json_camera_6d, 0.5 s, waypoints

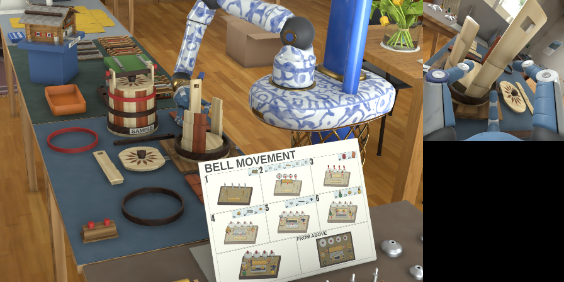R -66 -99 1956, 18 47 -86, -98 -2 -21, 77, tips 0 -47 147, 40 24 146, -40 23 146. Base. Camera 899, 4 -90 -44
{"arm": {"position": [-0.066, -0.099, 1.956], "rotation": [0.116, -0.881, -0.459, -0.977, -0.017, -0.215], "gripper": 0.077, "thumb": [0.000, -0.047, 0.147], "index": [0.040, 0.024, 0.146], "middle": [-0.040, 0.023, 0.146]}, "base": [0.000, 0.000, 0.000]}

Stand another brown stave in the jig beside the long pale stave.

{"arm": {"position": [-0.078, -0.164, 1.967], "rotation": [0.067, -0.827, -0.558, -0.982, 0.043, -0.183], "gripper": 0.068, "thumb": [0.000, -0.044, 0.146], "index": [0.037, 0.021, 0.146], "middle": [-0.036, 0.021, 0.146]}, "base": [0.001, 0.000, -0.001]}
